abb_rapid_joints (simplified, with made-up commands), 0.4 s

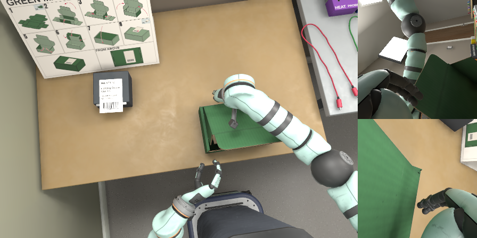R joints 72 1 -37 46 68 -108 24, 558 14 925, -16 -50 -85, 58 65 -49, 81, tips 14 -7 103, 18 89 104, 3 89 106. L joints -8 43 -26 131 -20 6 6, 375 122 988, 89 -33 -31, 4 73 -68, 37, tips 13 -15 104, 17 -65 105, 4 -64 106. Torso joints 293. Base. Camera 358 208 1810, 20 -3 -98, -14 -99 0
T_ROB_R: MoveAbsJ [72.2,0.9,-37.1,46.5,68.4,-107.8,23.7], v10, fine, tool0;
T_ROB_R: g_MoveTo 80.6;
T_ROB_R: Set_thumb [13.7,-7.0,102.8];
T_ROB_R: Set_index [17.7,89.0,104.3];
T_ROB_R: Set_middle [3.2,89.3,105.6];
T_ROB_L: MoveAbsJ [-7.7,43.1,-26.1,130.7,-19.9,6.1,6.3], v10, fine, tool0;
T_ROB_L: g_MoveTo 37.3;
T_ROB_L: Set_thumb [12.9,-14.6,104.4];
T_ROB_L: Set_index [17.4,-64.8,105.5];
T_ROB_L: Set_middle [3.7,-64.3,105.6];
Set_torso [292.6];
Set_base [0.0,0.0,0.0];

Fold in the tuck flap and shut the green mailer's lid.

T_ROB_R: MoveAbsJ [72.0,0.9,-37.2,46.7,68.3,-107.7,23.8], v10, fine, tool0;
T_ROB_R: Set_thumb [15.7,-6.3,103.7];
T_ROB_R: Set_index [17.7,88.9,104.6];
T_ROB_R: Set_middle [3.2,89.5,105.5];
T_ROB_L: MoveAbsJ [-9.2,31.6,-23.0,127.0,-12.3,14.4,11.7], v150, fine, tool0;
T_ROB_L: g_MoveTo 37.5;
T_ROB_L: Set_thumb [13.1,-14.4,104.4];
Set_base [0.2,0.0,0.0];
